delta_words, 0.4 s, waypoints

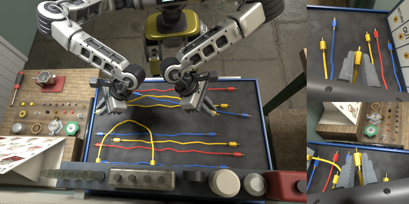R -266 623 233, -71 67 -22, -29 0 96, 15. L 116 624 213, 59 73 -35, -38 -13 -92, 15. Base. Camera 748, -11 92 38, 99 12 0

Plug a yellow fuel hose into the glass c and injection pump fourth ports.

R left 5 up 47 near 30 ccw 22 close 14 L left 81 up 45 near 26 tipnear 8 cw 21 tipleft 8 close 15 B500500500
